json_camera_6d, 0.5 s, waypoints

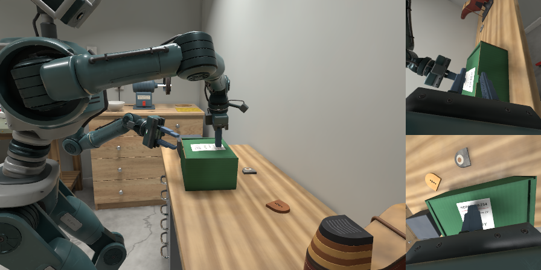R 54 28 933, 2 91 42, 12 42 -90, 0. L -100 21 914, 81 34 -47, -24 93 27, 33. Base. Camera 387, 3 -97 -25
{"right": {"position": [0.054, 0.028, 0.933], "rotation": [0.993, -0.067, 0.100, 0.119, 0.419, -0.900], "gripper": 0.000}, "left": {"position": [-0.100, 0.021, 0.914], "rotation": [-0.529, 0.104, -0.842, -0.240, 0.934, 0.266], "gripper": 0.033}, "base": [0.000, 0.000, 0.000]}

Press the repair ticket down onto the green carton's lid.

{"right": {"position": [0.017, 0.034, 0.930], "rotation": [0.993, -0.069, 0.099, 0.119, 0.420, -0.900], "gripper": 0.000}, "left": {"position": [-0.129, 0.026, 0.911], "rotation": [-0.675, 0.072, -0.734, -0.233, 0.924, 0.304], "gripper": 0.040}, "base": [0.000, 0.000, 0.000]}
